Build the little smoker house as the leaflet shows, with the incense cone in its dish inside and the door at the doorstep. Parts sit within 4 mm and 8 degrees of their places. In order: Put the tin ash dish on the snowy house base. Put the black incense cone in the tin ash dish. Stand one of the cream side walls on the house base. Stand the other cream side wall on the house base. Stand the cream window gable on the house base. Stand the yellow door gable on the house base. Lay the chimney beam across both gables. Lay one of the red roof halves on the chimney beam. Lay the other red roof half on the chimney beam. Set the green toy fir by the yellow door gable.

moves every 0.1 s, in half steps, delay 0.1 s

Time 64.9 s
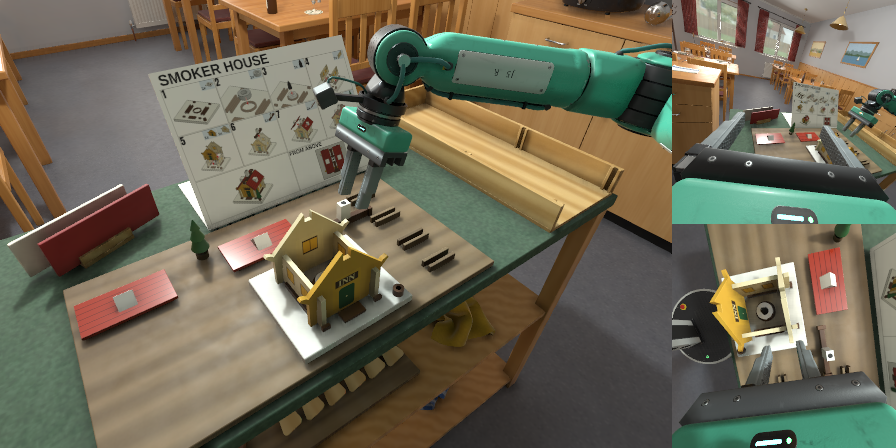C539 R506594381474595481443501582036e612555387 L436549278477506597597492524110e440570135

R502538590
R500542580
R496542553
R496538524
R495524504501500502500
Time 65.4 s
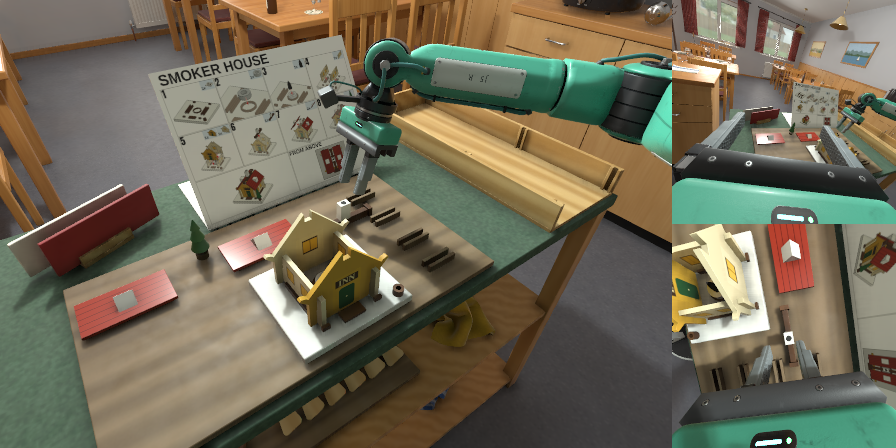C539 R505605403474595481443501582036e609558387 L436549278477506597597492524110e440570135

R499508498
hold
hold
hold
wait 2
R499498498
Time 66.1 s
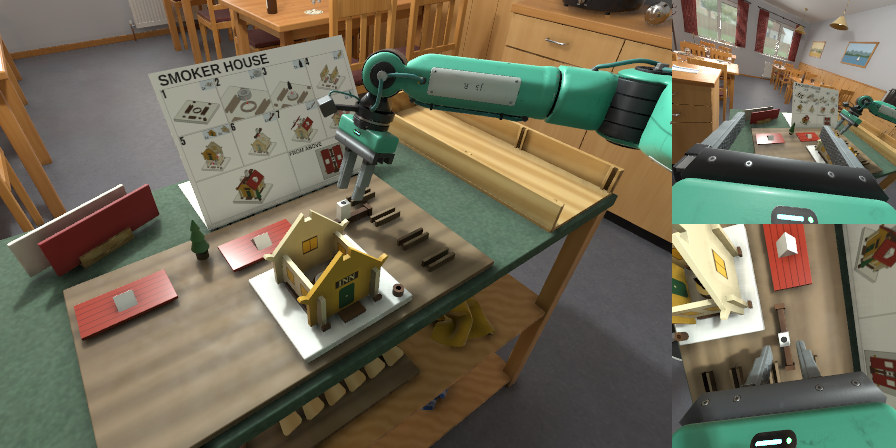C539 R505608404473595481443500582036e609560387 L436549278477506597597492524110e440570135

hold
R501498497
hold
hold
R495512494
R489526490
